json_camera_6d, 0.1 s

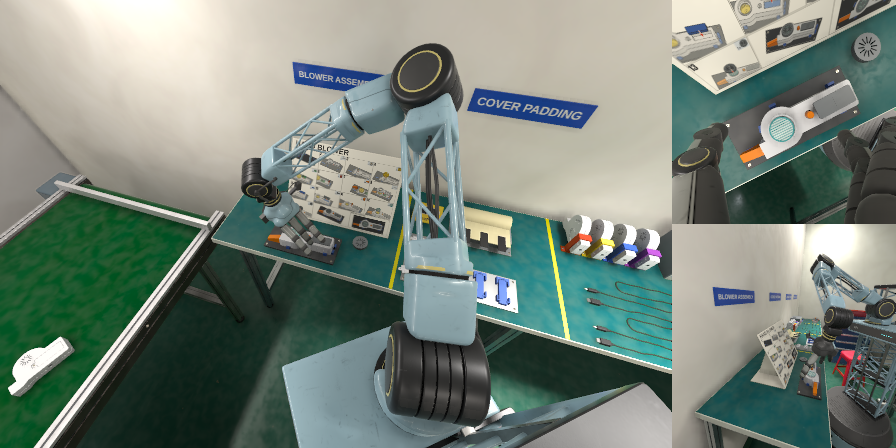R -149 8 1009, 22 47 86, 68 55 -48, 151, tips 0 -89 176, 30 124 157, 0 86 179, -30 124 157. Camera 1715, 0 -62 -78
{"arm": {"position": [-0.149, 0.008, 1.009], "rotation": [0.697, -0.690, 0.196, 0.682, 0.555, -0.476], "gripper": 0.151, "thumb": [0.000, -0.089, 0.176], "index": [0.030, 0.124, 0.157], "middle": [0.000, 0.086, 0.179], "ring": [-0.030, 0.124, 0.157]}}

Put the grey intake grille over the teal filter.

{"arm": {"position": [-0.139, -0.002, 0.998], "rotation": [0.685, -0.693, 0.222, 0.708, 0.562, -0.428], "gripper": 0.134, "thumb": [0.000, -0.079, 0.175], "index": [0.030, 0.124, 0.157], "middle": [0.000, 0.076, 0.178], "ring": [-0.030, 0.124, 0.157]}}
